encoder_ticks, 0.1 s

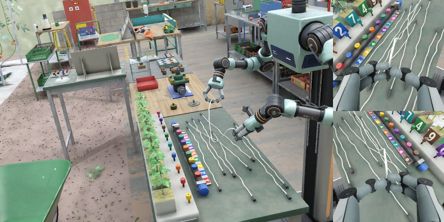R joints -16 35 127 54 -67 45, 430 -206 137, 45 49 -74, 85 -48 20, 2, tips 0 -11 129, 12 6 130, -12 10 130. L joints -17 36 128 54 -66 46, 428 216 135, 46 -49 -74, -85 -49 -20, 2, tips 0 11 129, 12 -7 131, -12 -11 131. Torso joints 813. Base. Camera 854 1435 843, -9 -91 -40, -98 15 -12
1870,2444,3494,2661,1281,2558,2,0,-11,129,12,6,130,-12,10,130,1858,2462,3500,2662,1299,2570,2,0,11,129,12,-7,131,-12,-11,131,813,0,0,2048

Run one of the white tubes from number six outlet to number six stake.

1871,2444,3493,2662,1280,2557,0,0,10,111,12,-13,117,-12,-9,118,1860,2460,3499,2662,1298,2569,0,0,-6,118,12,7,121,-12,4,122,813,0,0,2048
